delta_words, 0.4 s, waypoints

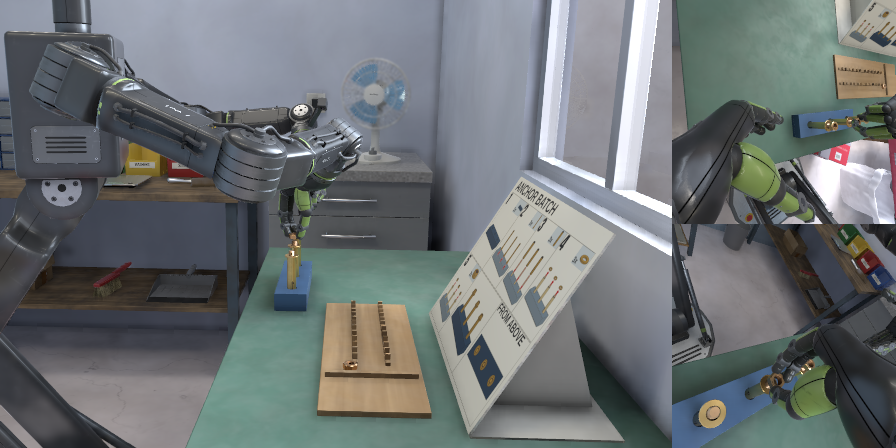R -74 312 1272, -3 100 4, -63 -5 77, 11, tips 15 34 124, 24 61 126, 6 58 124, -10 43 56, -22 42 51. L -88 252 1519, -47 36 -81, -74 -66 13, 96, tips 15 12 123, 21 -106 124, 4 -106 125, -13 -107 122, -28 -104 102. Base. Camera 441, 0 23 97, 100 -2 0

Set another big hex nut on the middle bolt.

R down 6 away 3 close 10t503513496i498487496m500498500r500500500l500500500 L right 0t500500500i500500500m500500500 B500500500
